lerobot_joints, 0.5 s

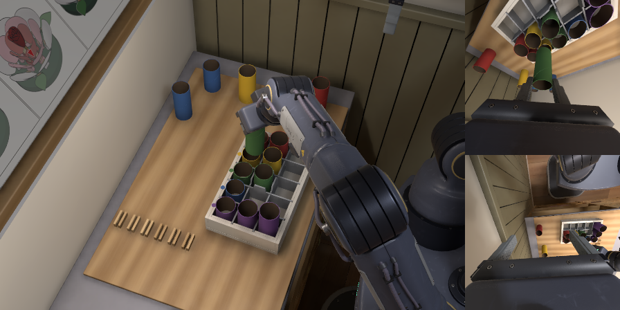R joints -14 -16 -5 86 -23 112 1, 259 -334 401, 0 0 -100, 1 100 0, 110. L joints -36 36 10 92 -31 40 18, 466 -134 206, 37 -34 -86, 69 73 0, 39. Torso joints 500. Base. Camera 235 605 1183, 21 -54 -82, -94 -34 -1
{"right_j1.pos": -13.6, "right_j2.pos": -16.4, "right_j3.pos": -5.4, "right_j4.pos": 85.8, "right_j5.pos": -22.9, "right_j6.pos": 111.7, "right_j7.pos": 0.6, "right_grip.pos": 100, "left_j1.pos": -36.1, "left_j2.pos": 35.7, "left_j3.pos": 10.5, "left_j4.pos": 91.5, "left_j5.pos": -31.2, "left_j6.pos": 40.2, "left_j7.pos": 18.4, "left_grip.pos": 35, "t1.pos": 500.1, "forward.pos": 0.0, "left.pos": 0.0, "turn_left.pos": 0.0}

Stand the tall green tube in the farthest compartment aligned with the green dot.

{"right_j1.pos": -13.6, "right_j2.pos": -16.4, "right_j3.pos": -5.4, "right_j4.pos": 85.8, "right_j5.pos": -22.9, "right_j6.pos": 111.6, "right_j7.pos": 0.6, "right_grip.pos": 100, "left_j1.pos": -38.8, "left_j2.pos": 22.1, "left_j3.pos": 10.7, "left_j4.pos": 108.7, "left_j5.pos": -31.2, "left_j6.pos": 38.1, "left_j7.pos": 24.0, "left_grip.pos": 30, "t1.pos": 500.1, "forward.pos": 0.1, "left.pos": 0.0, "turn_left.pos": 0.0}
